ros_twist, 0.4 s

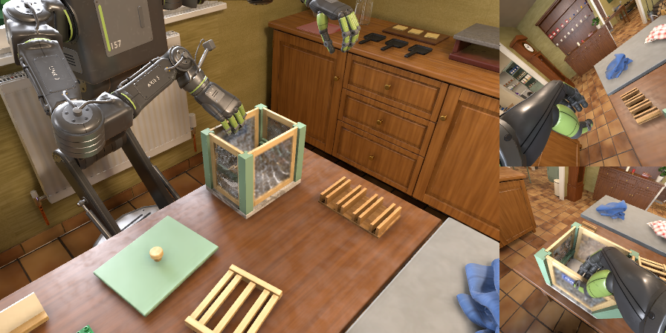R 403 57 189, -2 41 -91, 100 -2 -3, 5, tips 17 37 125, 21 58 124, 4 56 123, -12 58 122, -28 60 110. L 582 284 362, 34 -6 -94, -93 16 -34, 24, tips 16 -27 124, 21 -66 125, 4 -66 125, -13 -67 122, -28 -69 109. Base. Camera 947 -663 720, -45 66 -60, 83 56 -1

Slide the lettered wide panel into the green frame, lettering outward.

right_twist: {linear: {x: 0.000, y: 0.000, z: 0.079}, angular: {x: 0.00, y: 0.00, z: 0.00}}
right_gripper: {position: 0.027}
right_thumb: {thumb_x: -0.005, thumb_y: -0.026, thumb_z: -0.002}
right_index: {index_x: 0.000, index_y: 0.021, index_z: 0.003}
right_middle: {middle_x: 0.000, middle_y: 0.024, middle_z: 0.004}
right_ring: {ring_x: 0.000, ring_y: 0.019, ring_z: 0.000}
right_little: {little_x: 0.000, little_y: 0.017, little_z: 0.000}
left_twist: {linear: {x: 0.000, y: 0.000, z: 0.000}, angular: {x: 0.00, y: 0.00, z: 0.00}}
left_gripper: {position: 0.024}
left_thumb: {thumb_x: 0.000, thumb_y: 0.000, thumb_z: 0.000}
left_index: {index_x: 0.000, index_y: 0.000, index_z: 0.000}
left_middle: {middle_x: 0.000, middle_y: 0.000, middle_z: 0.000}
left_ring: {ring_x: 0.000, ring_y: 0.000, ring_z: 0.000}
left_little: {little_x: 0.000, little_y: 0.000, little_z: 0.000}
cmd_vel: {linear: {x: 0.000, y: 0.000}, angular: {z: 0.000}}
